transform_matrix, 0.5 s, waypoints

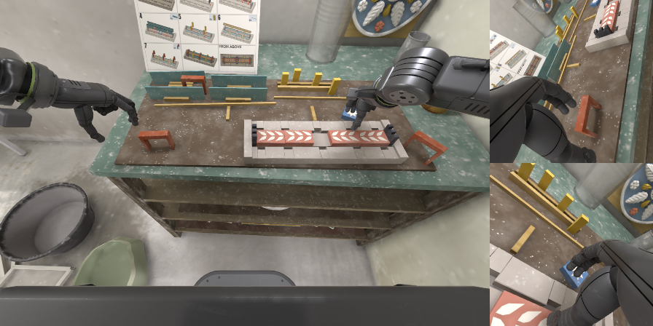R 518 -280 809, -1 -1 -100, 98 -18 -1, 56, tips 12 5 105, 20 73 105, 6 73 106, -8 34 52, -18 33 48. L 412 260 880, 0 0 -100, -71 70 0, 56, tips 13 -5 105, 20 -73 105, 5 -73 105, -8 -34 56, -18 -33 50. Base. Head 0 56. Camera 123 0 1184, 56 0 -83, 0 -100 0
right matrix: 0.178 0.984 -0.014 0.518 0.984 -0.178 -0.007 -0.280 -0.010 -0.012 -1.000 0.809; gripper: 0.056; thumb: 0.012 0.005 0.105; index: 0.020 0.073 0.105; middle: 0.006 0.073 0.106; ring: -0.008 0.034 0.052; little: -0.018 0.033 0.048
left matrix: -0.705 -0.709 -0.004 0.412 -0.709 0.705 -0.002 0.260 0.004 0.002 -1.000 0.880; gripper: 0.056; thumb: 0.013 -0.005 0.105; index: 0.020 -0.073 0.105; middle: 0.005 -0.073 0.105; ring: -0.008 -0.034 0.056; little: -0.018 -0.033 0.050
base: 0.000 0.000 0.000
head: 0.000 0.978

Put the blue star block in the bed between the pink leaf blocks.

right matrix: 0.462 0.887 0.002 0.584 0.887 -0.462 0.001 -0.316 0.002 0.002 -1.000 0.790; ring: -0.008 0.034 0.055; little: -0.017 0.033 0.049
left matrix: -0.705 -0.709 -0.004 0.412 -0.709 0.705 -0.002 0.260 0.004 0.001 -1.000 0.880; index: 0.020 -0.074 0.105; little: -0.017 -0.033 0.049
